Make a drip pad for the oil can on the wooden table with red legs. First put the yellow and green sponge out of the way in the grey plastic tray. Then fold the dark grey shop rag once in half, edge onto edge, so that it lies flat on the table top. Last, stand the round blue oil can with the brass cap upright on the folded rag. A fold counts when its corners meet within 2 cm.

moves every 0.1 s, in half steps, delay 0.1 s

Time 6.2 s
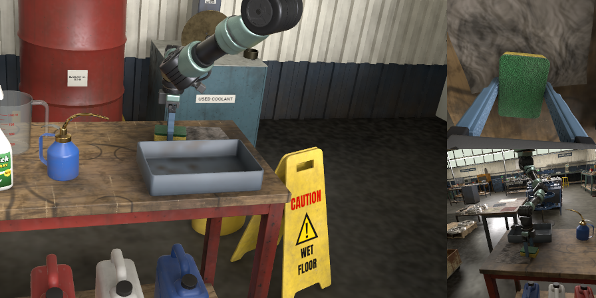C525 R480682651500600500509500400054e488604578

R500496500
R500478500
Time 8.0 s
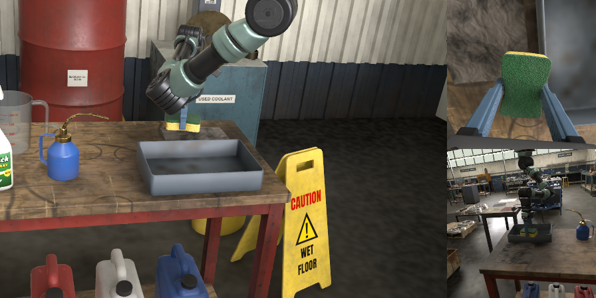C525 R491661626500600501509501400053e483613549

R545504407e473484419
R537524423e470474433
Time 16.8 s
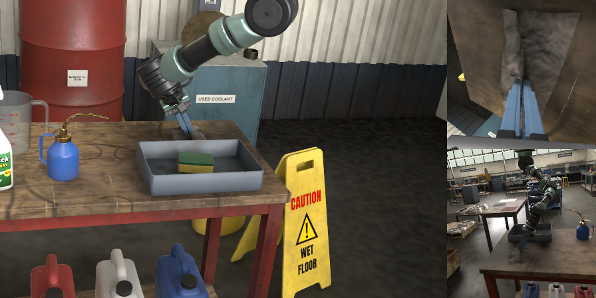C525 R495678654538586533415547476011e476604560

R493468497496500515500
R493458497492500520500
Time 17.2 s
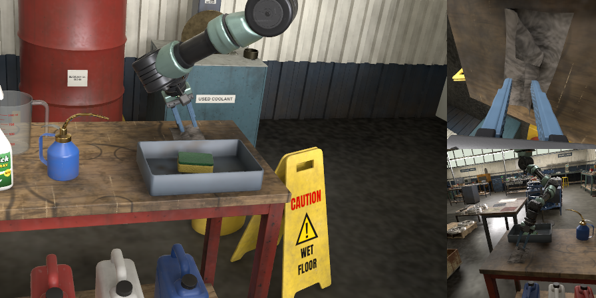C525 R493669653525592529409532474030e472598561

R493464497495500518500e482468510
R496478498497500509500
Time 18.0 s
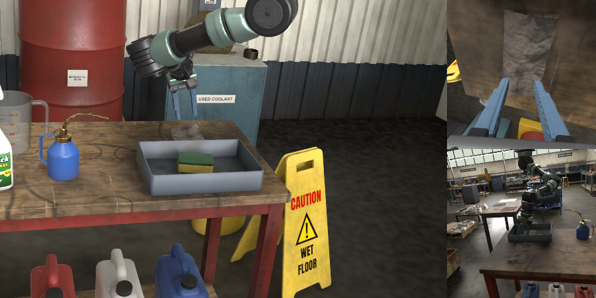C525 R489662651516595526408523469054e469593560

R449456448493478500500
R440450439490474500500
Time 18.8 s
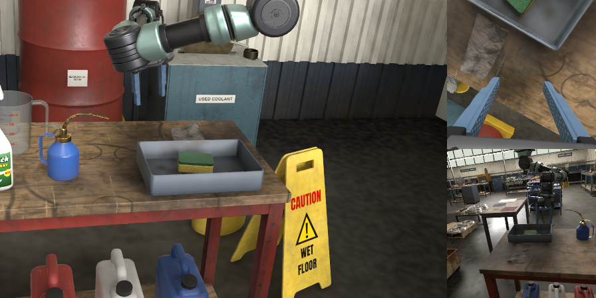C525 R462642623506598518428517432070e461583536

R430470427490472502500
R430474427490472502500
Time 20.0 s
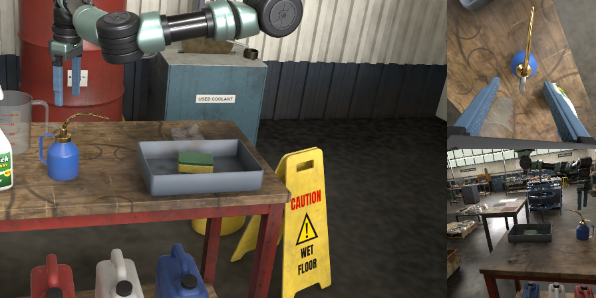C525 R419633580500600500475500403070e461573517

hold
R499500498
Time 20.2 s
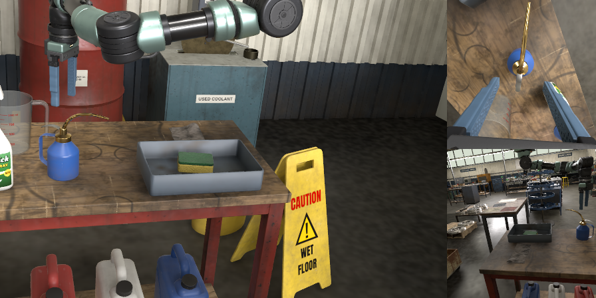C525 R418632579500600500476500403070e461573517

hold
R500504500
R501518502
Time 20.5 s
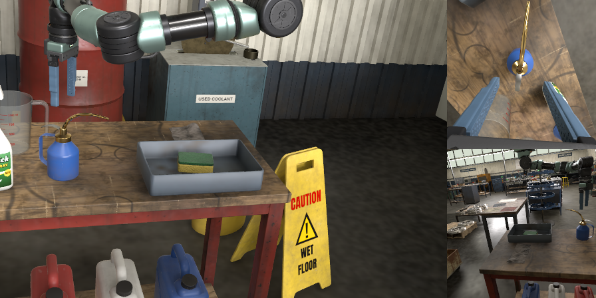C525 R418633579500600500476500403070e461573517

R500534503e502512503
R500552503500502500500e503518505
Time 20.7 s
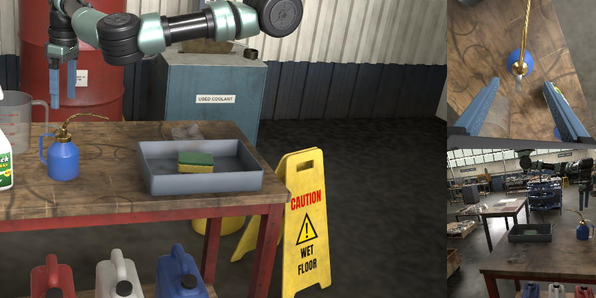C525 R418636579500600500476500403070e461575517

R500562503e505524507
R500560503
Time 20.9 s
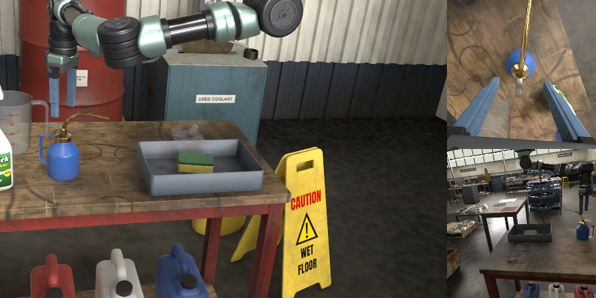C525 R418643579500600500475500403070e462577518

R500556500
R500552500
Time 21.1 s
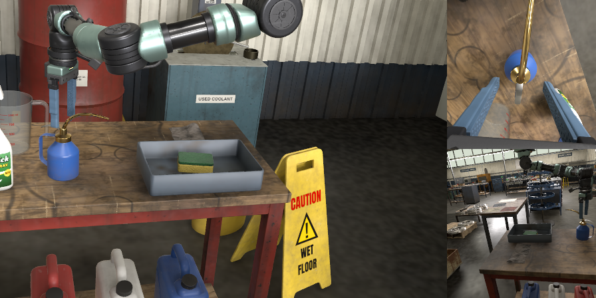C525 R418649579500600500475500403070e462580518

R500550500
R501544502
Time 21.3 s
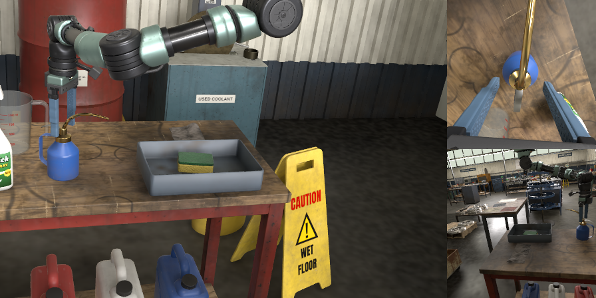C525 R418655579500600500475500403070e463583519

R500536500
R500520500
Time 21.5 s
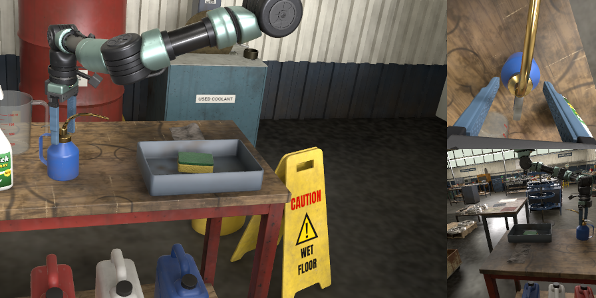C525 R418659580500600500475500403070e464585520

hold
R500500500
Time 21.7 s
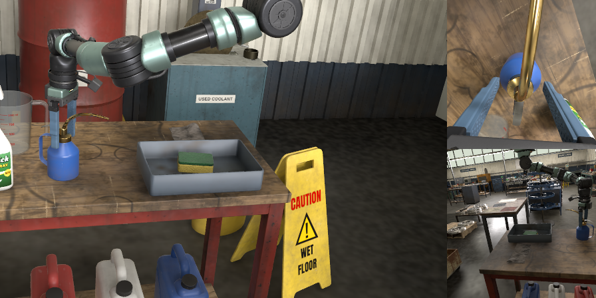C525 R418660580500600500475500403070e464585520

R500500500500500500460
R500500500500500500460
R500500500500500500460
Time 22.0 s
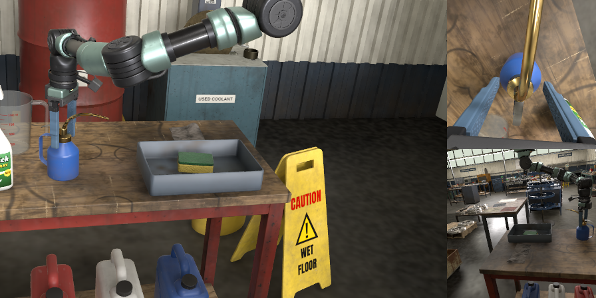C525 R418660580500600500475500403051e464585520

R500500500500500500460
R500500500500500500460
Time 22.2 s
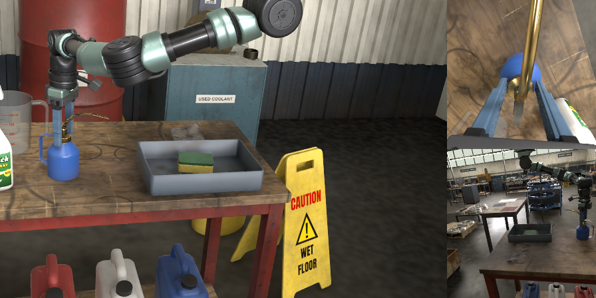C525 R418660580500600500475500403039e464585520

hold
R500496500
R500482500
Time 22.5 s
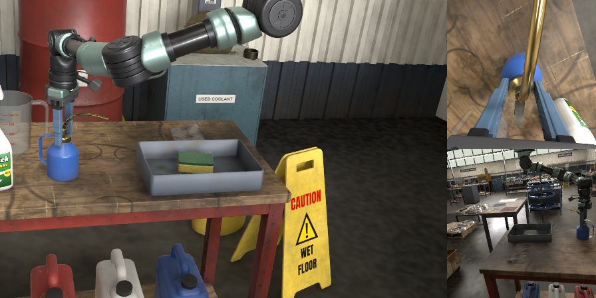C525 R418660580500600500475500403039e464585520

R500464500e493478493
R499456498
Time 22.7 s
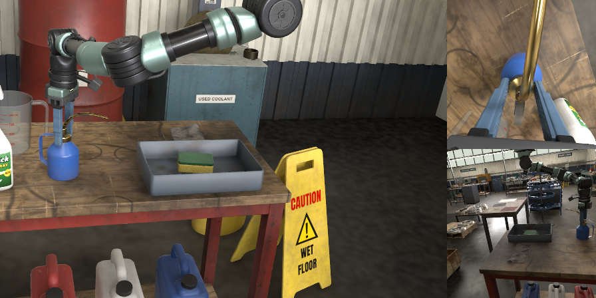C525 R418658580500600500475500403039e463583520

R500460500
R498474501
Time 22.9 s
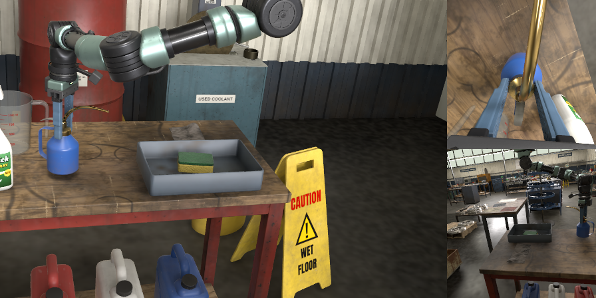C525 R418653579500600500475500403039e463581519

R500490500
hold
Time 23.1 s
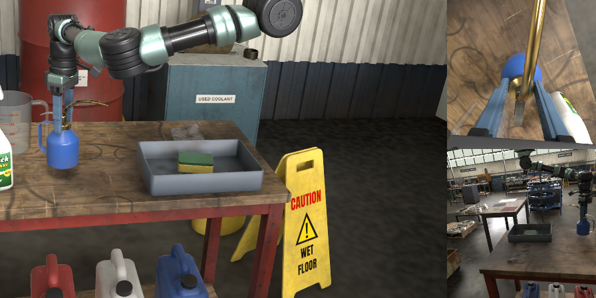C525 R418651579500600500475500403039e463581519

hold
R500478500
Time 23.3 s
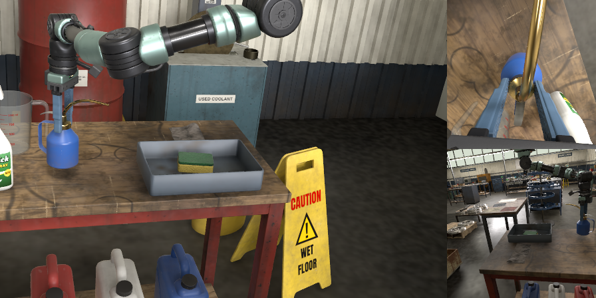C525 R418651579500600500475500403039e463581519

R503456505
R521446520
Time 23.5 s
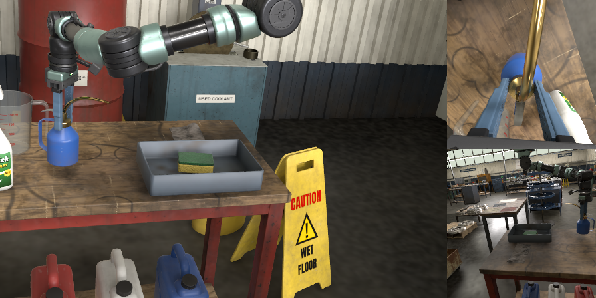C525 R419647580500600500475500403039e462579518

R541450537
R555468554e493490517
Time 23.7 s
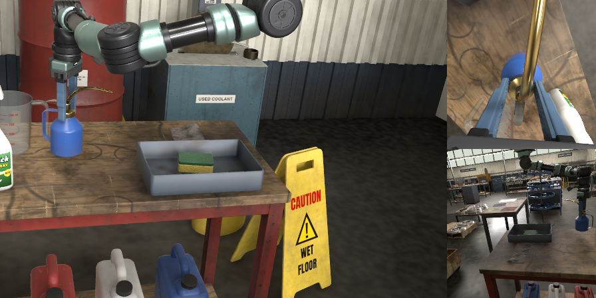C525 R424640585500600500475500403039e461578519

R563488563e492498527
R569498567e494506533
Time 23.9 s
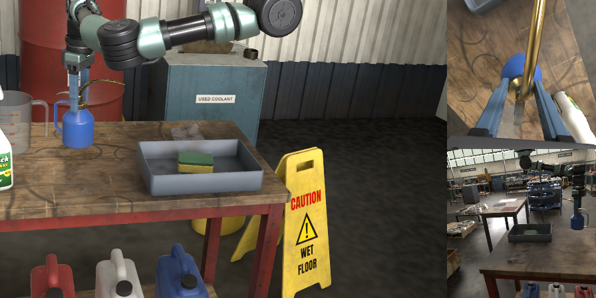C525 R430640591500600500475500403039e461577522

R569500567e493506539
R567498565
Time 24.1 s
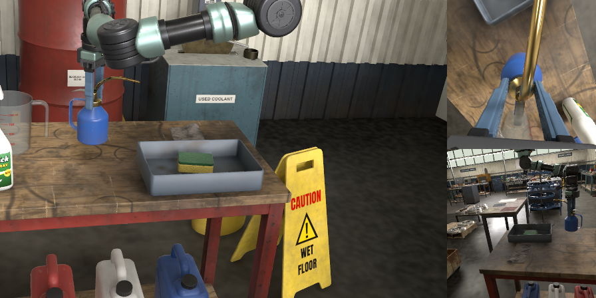C525 R437640598500600500475500403039e460578526

R567498565
R569498567
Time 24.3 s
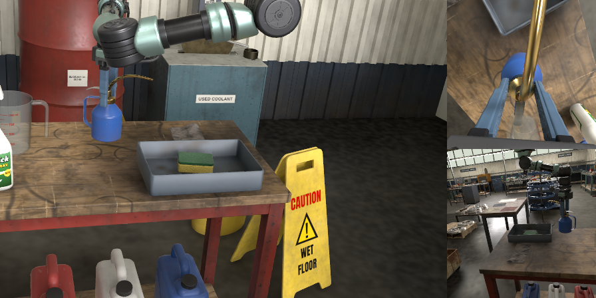C525 R445640605500600500475500403039e460579531

R569498567
R567498565e500502559
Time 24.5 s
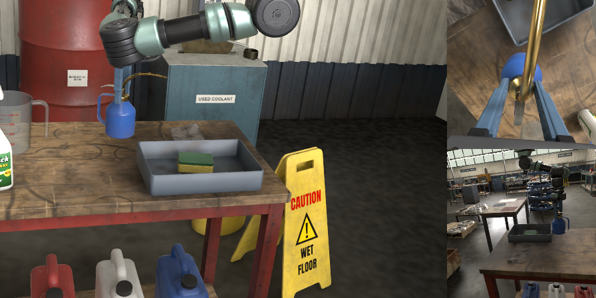C525 R453640613500600500475500403039e460581538

R567498565e502498562
R567498565e505500567
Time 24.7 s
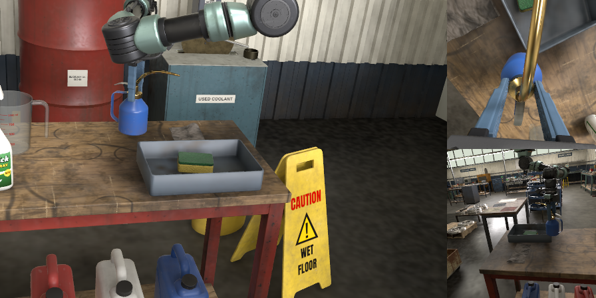C525 R460640620500600500475500403039e460580545

R567498565e510504566
R567498565e514502569
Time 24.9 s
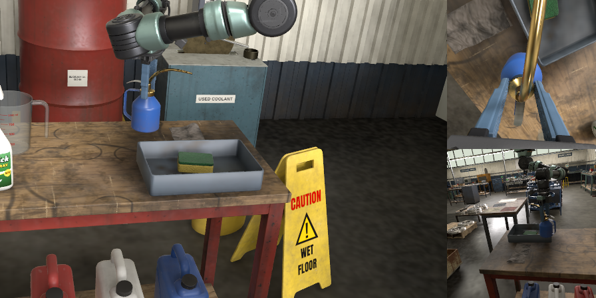C525 R468640627500600500475500403039e461581552

R569496567e518498571
R569496567e522498573
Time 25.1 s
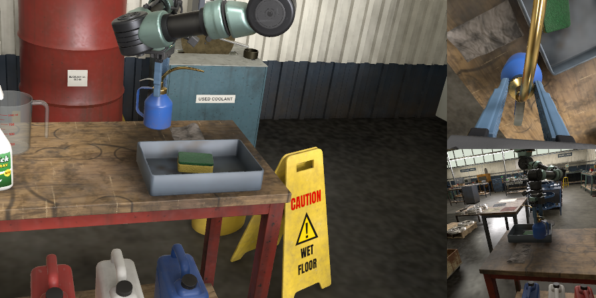C525 R476640634500600500475500403039e463581560

R567498565e526496572
R566500564e530496571
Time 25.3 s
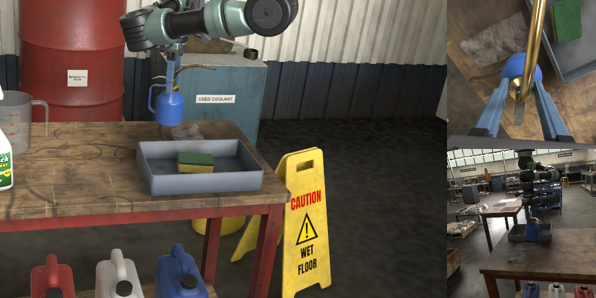C525 R483640642500600500475500403039e466580568

R562504561e535498568
R549520549e533506550
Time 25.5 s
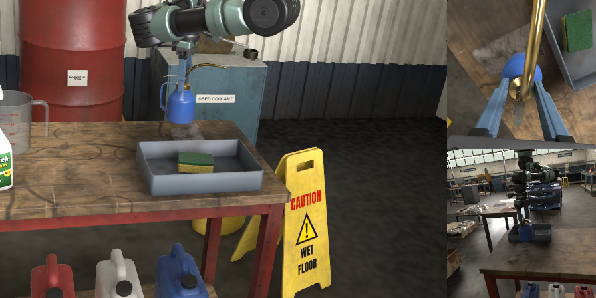C525 R490641648500600500475500403039e470580576

R533536533e527514532
R516550516e518518515
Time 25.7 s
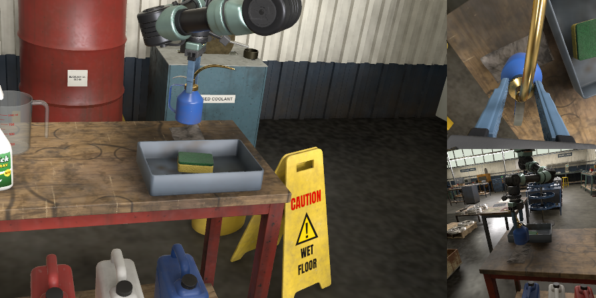C525 R494645652500600500475500403039e473582580

R505554504
R500548500
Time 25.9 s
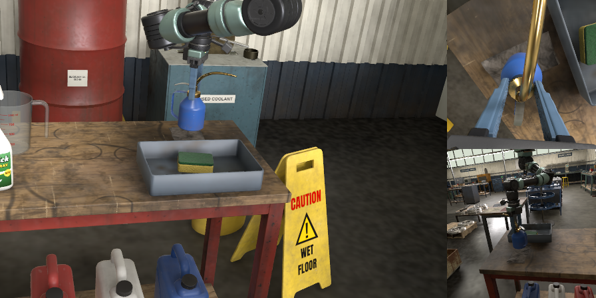C525 R495651653500600500475500403039e475584580

R500540497
R499530498
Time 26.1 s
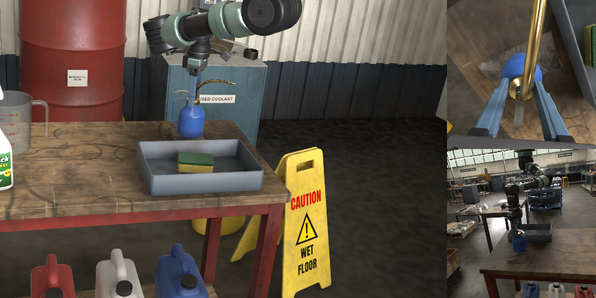C525 R495656653500600500475500403039e476586580

R499522498
R500512500
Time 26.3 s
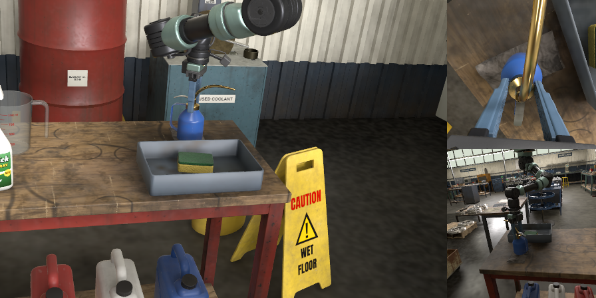C525 R495659653500600500475500403039e476588580

hold
hold
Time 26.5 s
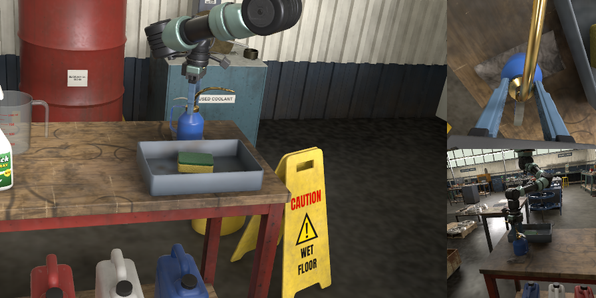C525 R495659653500600500475500403039e477588580

hold
R500500500500500500531
hold
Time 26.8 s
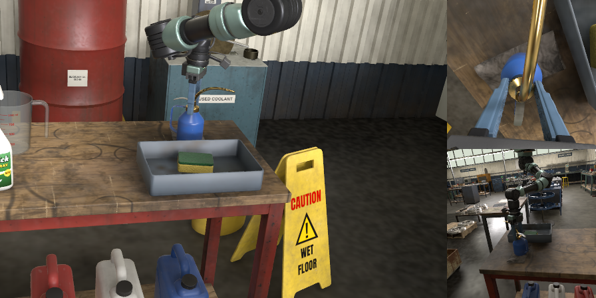C525 R495659653500600500475500403045e477588580

hold
hold
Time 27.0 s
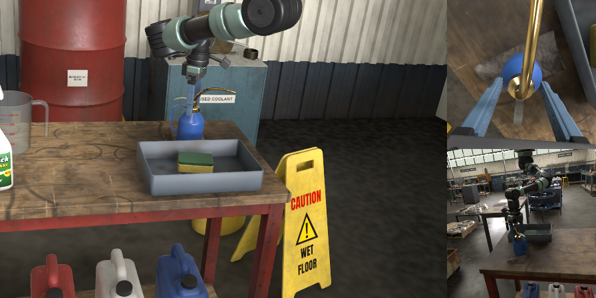C525 R495659653500600500475500403070e477588580

hold
hold
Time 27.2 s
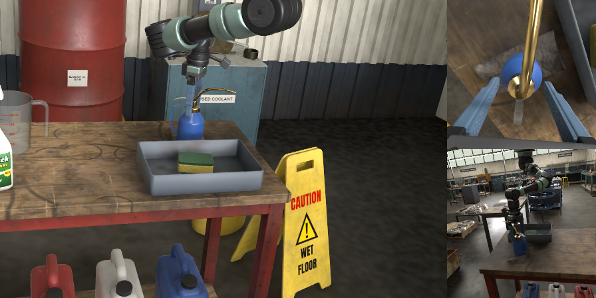C525 R495659653500600500475500403070e477588580

R500492500
R500474500
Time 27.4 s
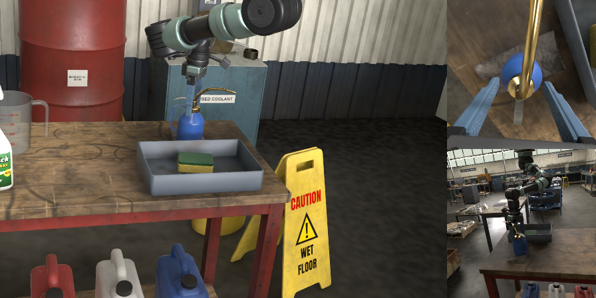C525 R495658653500600500475500403070e477588580

R500452500
R499432498e485466503
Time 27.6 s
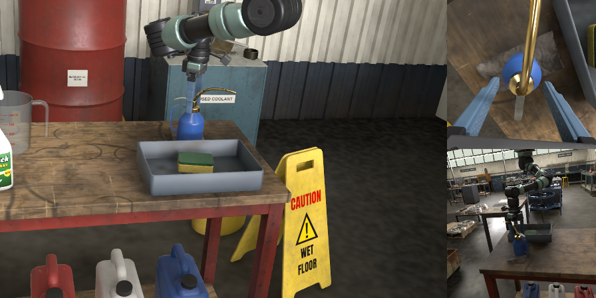C525 R495652653500600500475500403070e476586580

R500420500e483460504
R500416500e486460505
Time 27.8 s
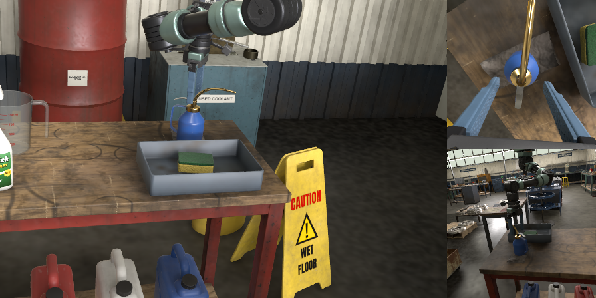C525 R495643653500600500475500403070e474581580

R507418493499500498510
R518424480
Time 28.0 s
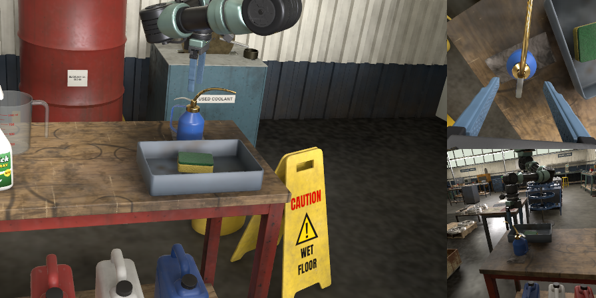C525 R496633652500600500475500403080e472578581

R531442464
R543462450e483490480
